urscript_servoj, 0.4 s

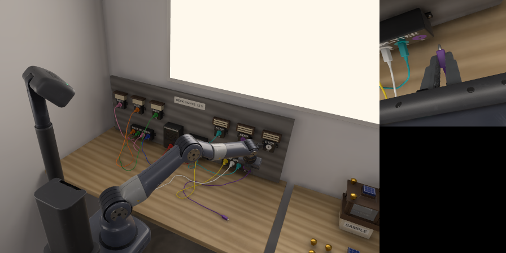R joints 36 65 34 19 59 -43, 685 -384 104, 48 -1 -88, -1 -100 1, 12. Torso joints 425. Base. Camera -566 -613 1037, 79 38 -49, 45 -89 4
servoj([0.6342, 1.1271, 0.6002, 0.3287, 1.0220, -0.7442])
rq_move(227)
set_torso([0.425])
set_base([0.000, 0.000, 0.0000])

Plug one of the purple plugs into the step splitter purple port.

servoj([0.6217, 1.1216, 0.6359, 0.3278, 0.9919, -0.7398])
rq_move(254)
set_base([0.000, 0.000, 0.0001])
